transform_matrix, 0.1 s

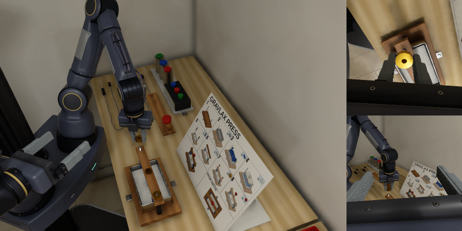R 357 -175 497, 14 99 -7, 97 -13 19, 110. L 336 160 173, -1 1 -100, 98 19 0, 28. Base. Camera 774 -526 993, -30 68 -67, 93 36 -5
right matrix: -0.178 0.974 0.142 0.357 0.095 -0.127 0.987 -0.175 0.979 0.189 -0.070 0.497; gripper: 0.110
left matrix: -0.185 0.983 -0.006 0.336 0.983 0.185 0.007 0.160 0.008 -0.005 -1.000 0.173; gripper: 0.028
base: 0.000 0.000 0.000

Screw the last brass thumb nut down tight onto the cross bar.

right matrix: -0.179 0.974 0.142 0.357 0.095 -0.126 0.987 -0.175 0.979 0.190 -0.070 0.497
left matrix: -0.183 0.983 -0.004 0.337 0.983 0.183 0.001 0.155 0.002 -0.004 -1.000 0.170; gripper: 0.001
